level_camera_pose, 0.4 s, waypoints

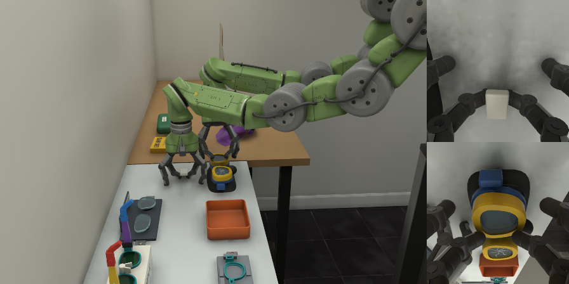R 7 511 1058, 3 90 -43, 100 0 7, 82, tips 18 -49 147, 18 49 147, -18 22 145, -18 -21 145. L -96 553 995, 0 100 0, -100 0 -7, 83, tips 18 50 146, 18 -49 147, -18 -13 145, -18 13 145. Base. Camera 568, -1 40 91, 100 2 0
R502628514503590457600500507082t500500500i500500500m500500500r500500500 L476638499500600500400500493083t500500500i500500500m500500500r500500500 B500500500

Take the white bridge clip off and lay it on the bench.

R502630514503591458600500507082m500498502r500502502 L476639499500600500400500493082i500501500m500518492r500479490
